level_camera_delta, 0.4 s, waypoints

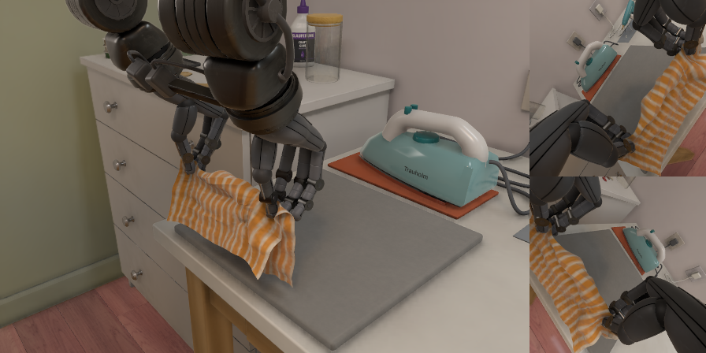R 12 232 427, -9 99 -8, 64 12 76, 0, tips 13 29 103, 17 38 104, 4 35 103, -11 38 102. L -83 233 537, -9 99 -8, -85 -12 -52, 0, tips 13 -26 104, 17 -37 104, 4 -35 104, -11 -38 103. Camera 351, -1 42 91, 100 1 0

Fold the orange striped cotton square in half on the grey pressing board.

R499500499499500501500t503526487i498483490m501494496r500500500 L499500499499500501500t503470486i498516491m501506496r500499500
